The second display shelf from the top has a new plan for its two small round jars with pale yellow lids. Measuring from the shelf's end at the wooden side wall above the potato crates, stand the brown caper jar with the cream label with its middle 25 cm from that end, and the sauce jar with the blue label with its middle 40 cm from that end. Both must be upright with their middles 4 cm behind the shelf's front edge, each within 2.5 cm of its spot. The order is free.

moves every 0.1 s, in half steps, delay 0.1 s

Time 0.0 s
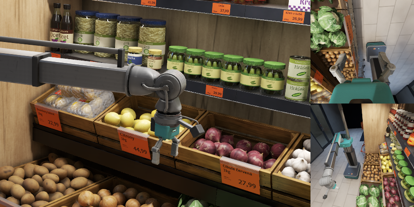C515 R515616558500600500442500419070e490568565

hold
R497500508500498498500
R496500522498494498500
R491498545495490493500
R486498571493484489500
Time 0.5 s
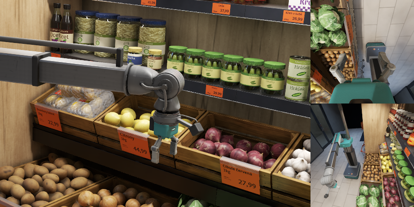C515 R514616562503600498445500416070e488568570

R482498593491478487500
R480496602492474485500
R482496609494474483500
R482494609494474483500
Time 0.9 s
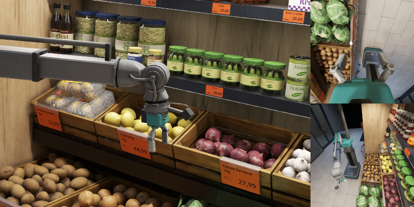C515 R510616584515599494461500408070e478568591

R480494608494472481500
R480492608496472481500
R482490609496474481500
R484490607496474481500
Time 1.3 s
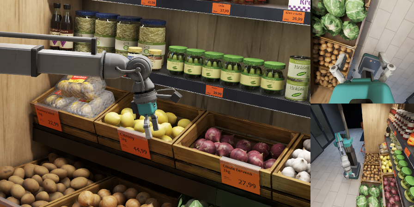C515 R506614608529595494481500402070e466568612

R484490609498474482500
R482488609500474482500
R482488609500474482500
R484486609502474482500
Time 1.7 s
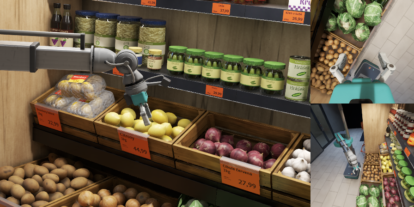C515 R502612632543590500500499400070e456568631

R486486607502474482500
R486484607504474482500
R486482609504472480500
R486482609504472480500
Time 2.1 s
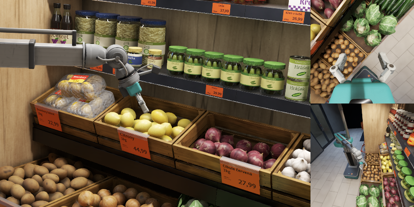C515 R499608656554584511520500402070e448568646

R486482609506474483500
R488482609508474483500
R488480609508474483500
R488478609508474483500
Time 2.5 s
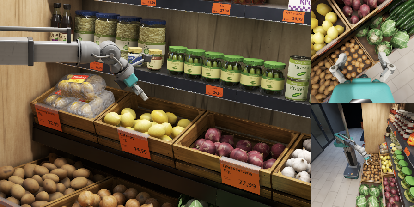C515 R496604681561575526539500408070e442568661

R490476608508474485500
R492476608510472485500
R494476610512472485500
R494476608512474485500
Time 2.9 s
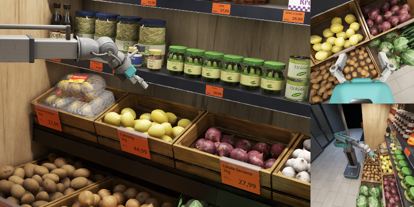C515 R494599705562566543557500418070e440567675

R494476608512474485500
R496474610514474485500
R500474607513474487500
R503476601513474487500
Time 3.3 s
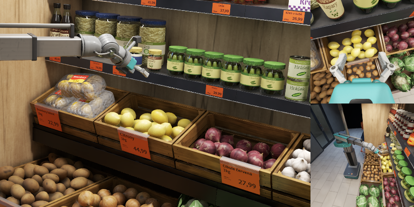C515 R493594729559555560571500430070e441567688

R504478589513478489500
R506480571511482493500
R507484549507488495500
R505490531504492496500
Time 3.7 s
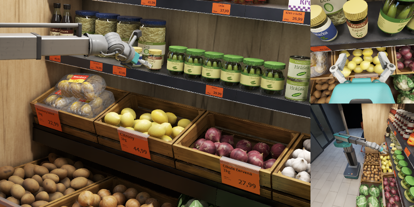C515 R494590745553547571580500440070e446568698

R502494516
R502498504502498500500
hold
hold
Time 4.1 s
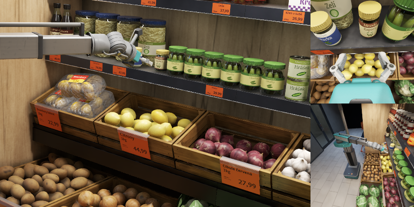C515 R495590747552546572581500442070e447567699

R500500500
R505500509500502500500
R512500517500506500500
R519502524500514500500
R521502527500520500500
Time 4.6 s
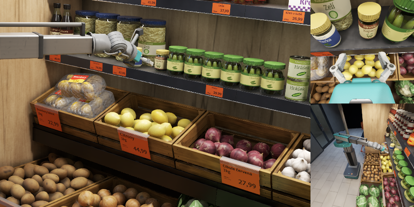C515 R496590749554546571579500439070e448567704

R521502525500524500500
R520502520500528500500
R518500518498528500500
R518500518498528500500
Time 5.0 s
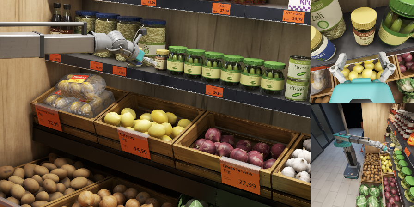C515 R501590755566546559567500425070e447568713

R518500516500528500500
R518502516500528500500
R520502516500530500500
R520500516500530500500
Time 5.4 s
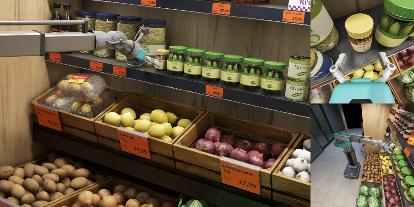C515 R505590758577547544550500413070e447567724

R522500517500528500500
R524500515500526500500
R526500515500522500500
R526500515500518498500
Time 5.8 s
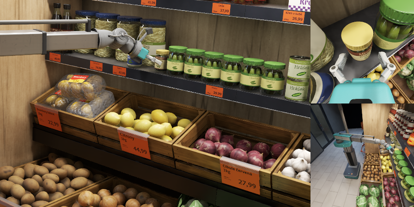C515 R510590762584547528531500405070e449567734

R521498510500510498500
R515500508500504500500
R508498503
hold
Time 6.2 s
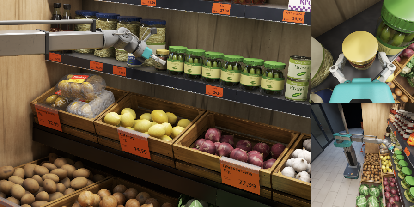C515 R514590764586546522525500403070e452568738

hold
R500498500500500502475
hold
hold
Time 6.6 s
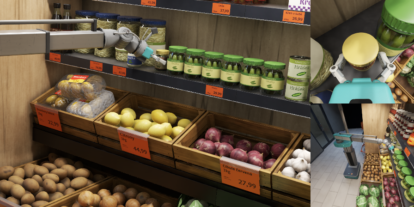C515 R514590765586547522525500403067e452567738

hold
hold
hold
hold
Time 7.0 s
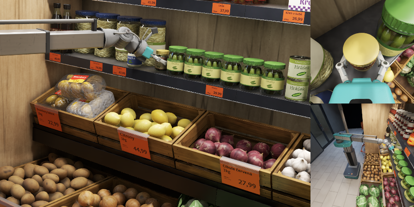C515 R514590765586547522525500403055e452567738

hold
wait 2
R498494498503500494500
R494486495503500490500
R479478488504500486500
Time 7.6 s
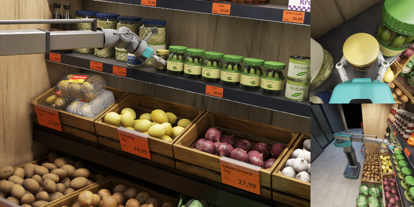C515 R514590764587544522525500403055e451568737

R462472478504500484500
R435478469503496490500
R415490466500494496500
R400496475500490498500
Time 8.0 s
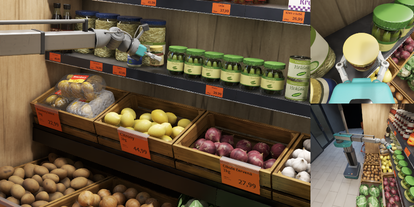C515 R504585759590537525527500404055e437567730

R392500490500488500500
R392502512500486500500
R398500531500484500500
R404500550500482500500
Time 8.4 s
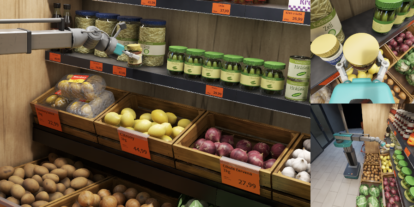C515 R481585759587537533536500407055e417567726

R410500564500482500500
R419500573500482500500
R426500582500484500500
R432500587500484500500
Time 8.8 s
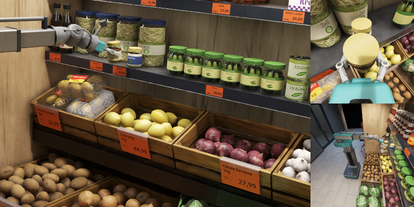C515 R462585773582537544548500412055e403567734

R437500592502486500500
R441500594502490500500
R445500594500492500500
R450500589
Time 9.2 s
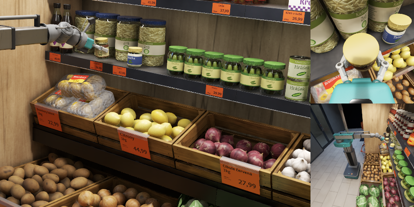C515 R448585793578537551555500416055e394567750

R457502582
R466508569498498504500
R472514555495500508500
R482516534493500509500
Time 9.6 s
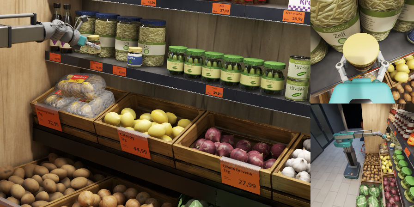C515 R439587810576539552556500417055e388568765

R490518517493500511500
R497514506495500509500
R500508502497500506500
hold
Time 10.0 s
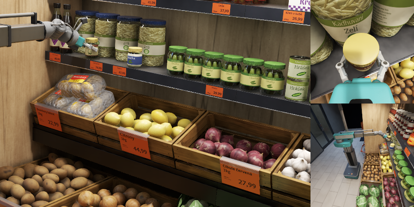C515 R437590814574546550556500417055e388568768

R498500498
hold
hold
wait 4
R502500500500500500515
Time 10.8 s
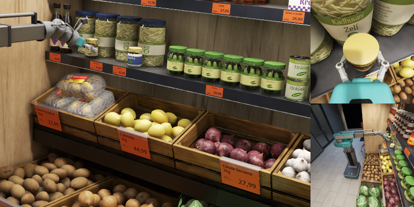C515 R437590814573546550556500417055e388568768

hold
hold
hold
hold
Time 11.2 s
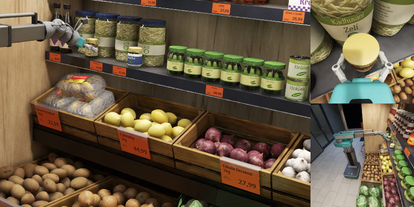C515 R437590814573546550556500417070e388568768

hold
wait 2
R491500491
R482500478500498502500
R476500459500496500500
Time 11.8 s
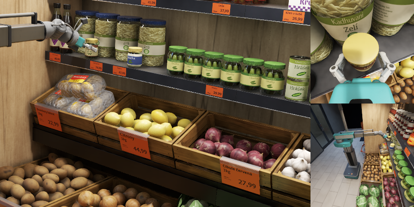C515 R436590813573546550556500417070e386568766

R480500441500492500500
R500500430500488500500
R522500426500484500500
R543500426500480500500
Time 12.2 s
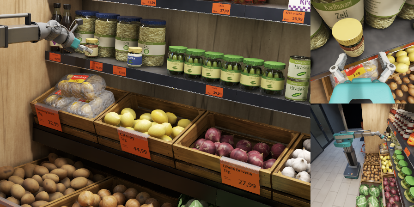C515 R434590800569547555562500422070e387568749

R556500430500476500500
R566498435500476500500
R571498442500476500500
R575500442500480500500
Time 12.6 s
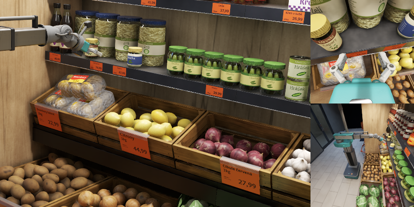C515 R447590785559546566574500433070e403568732

R581500441500484500500
R579500442500488500500
R576498446
R565500455
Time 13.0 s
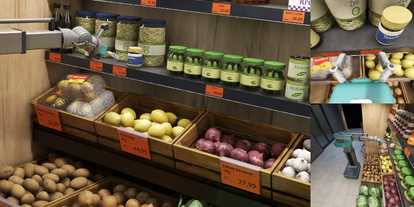C515 R464590772552546572581500442070e421568719

R552500464
R537500474
R524500483
R511498491
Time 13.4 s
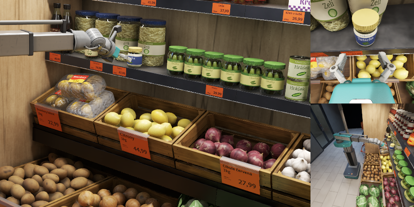C515 R475590765552547572581500442070e429568714

hold
hold
R502500502
R507500511
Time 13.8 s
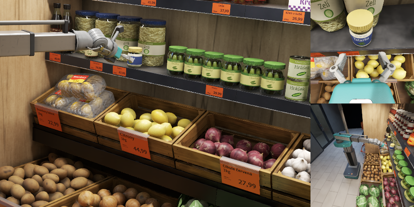C515 R476590764552546572581500442070e430568714

R516500522
R528500539
R538500555
R538500555
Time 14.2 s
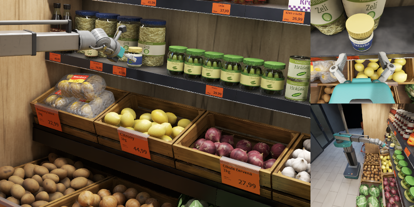C515 R480590770552547572581500442070e436568722

R531500546
R521498531
R512498517
hold
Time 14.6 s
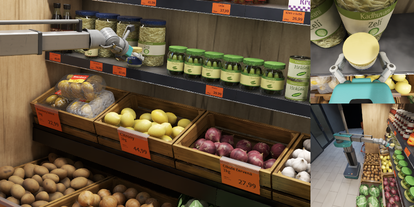C515 R486590779552547572581500442070e441568729

hold
R500498500
hold
R500500500500500500479
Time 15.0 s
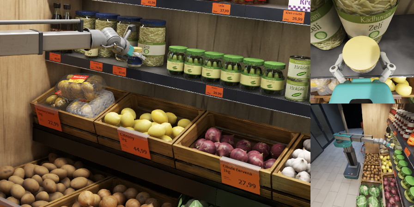C515 R487590780552546572581500442070e441568729

hold
hold
hold
hold
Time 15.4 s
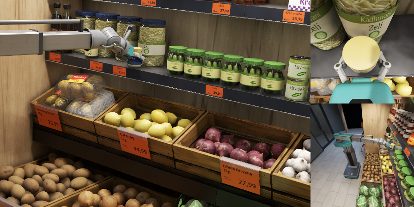C515 R487590780552546572581500442059e441568729

hold
hold
hold
R500494500502500498500
R496488502507500495500
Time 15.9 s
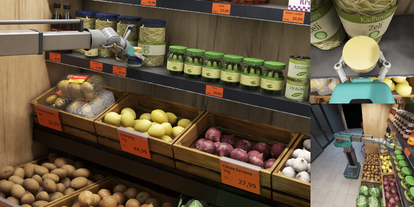C515 R487590780552546572581500442059e441568729

R483480504511500493500
R469476507511500491500
R452480513509500493500
R439488523506500497500
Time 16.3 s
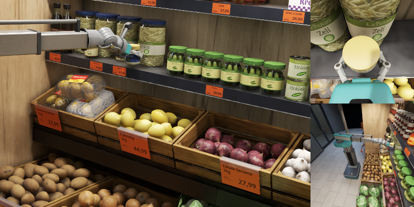C515 R482586781554538575581500441059e434568729

R442494534
R453500543498500500500
R467510543494500503500
R476518536491500507500
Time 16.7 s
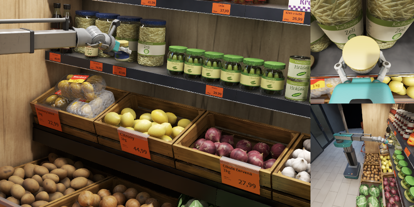C515 R471586789554537575581500441059e425568736

R486518521489500509500
R493516509491500507500
R498512504493498505500
R498508502
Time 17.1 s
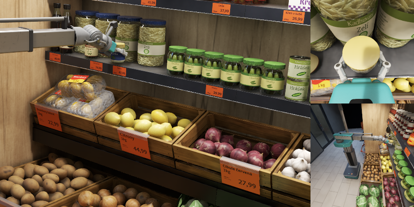C515 R468590793552545572581500441059e424568740

R498502500498500502500
hold
hold
R500498500500500500500
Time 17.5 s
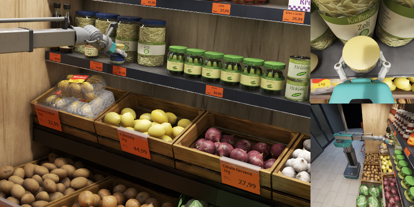C515 R468590794552546572581500442059e424568740

hold
hold
hold
R500500500500500500511
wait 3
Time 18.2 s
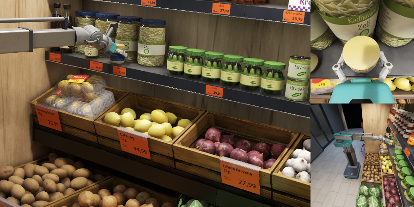C515 R468590794552546572581500442069e424568741

hold
hold
R493500489
R483500474
R467500452
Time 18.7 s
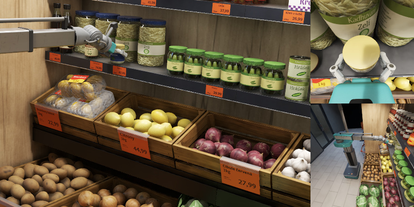C515 R467590792552546572581500442070e422568738

R453500434
R446500424500500500500
R446500424
R453500434
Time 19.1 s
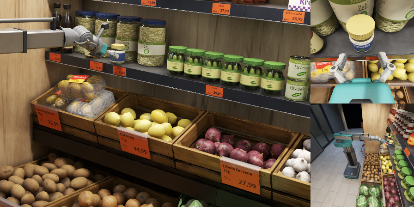C515 R456590778552546572581500442070e411568723

R463500450
R476500467
R486500480
R495500491
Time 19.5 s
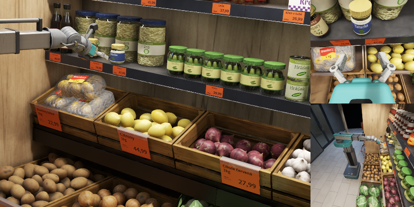C515 R449590768552546572581500442070e405568715

hold
hold
R500500500
hold
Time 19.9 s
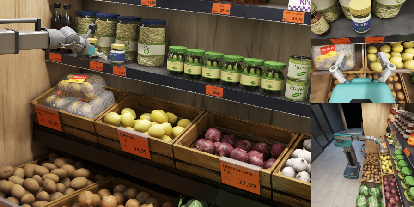C515 R449590767552546572581500442070e405568715

hold
hold
hold
hold
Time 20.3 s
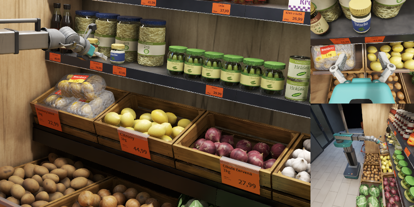C515 R449590767552546572581500442070e405568715

hold
